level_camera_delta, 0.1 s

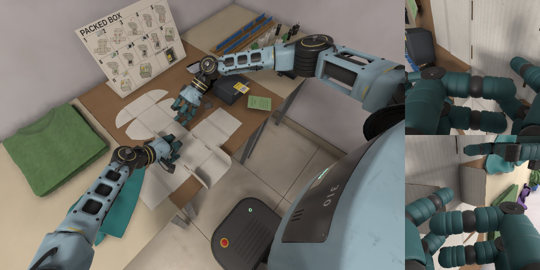R -111 557 396, -58 58 -57, -41 -82 -41, 0, tips 20 -27 130, 19 -21 85, -19 -21 85, -19 -24 132. L -98 587 305, 55 62 56, -43 78 -44, 11, tips 14 48 131, 19 21 84, -19 21 84, -19 23 131. Base. Camera 654, -2 86 51, 100 2 0

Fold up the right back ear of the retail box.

R512484511503499497501t500500500i500500500m500500500r500499500 L515465480501501500489t503486501i500500500m500500500r500500500 B500500500
